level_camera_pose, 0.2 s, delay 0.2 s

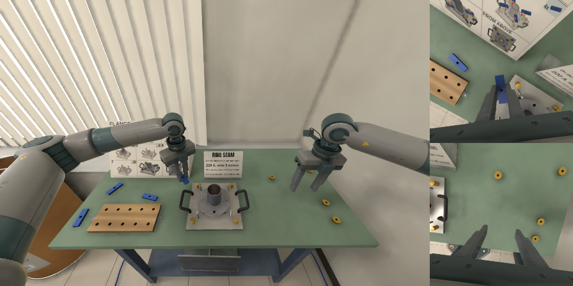R 338 457 345, 0 100 0, 100 0 0, 70. L -143 493 429, -1 100 -1, 75 1 66, 22. Base. Head 0 35. Camera 751, 0 58 81, 100 0 0
R584614336500600500600500500070 L464623357499600499575501566022 B500500500 E500500

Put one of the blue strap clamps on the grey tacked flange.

R585614336 L483628357500600500571500571000
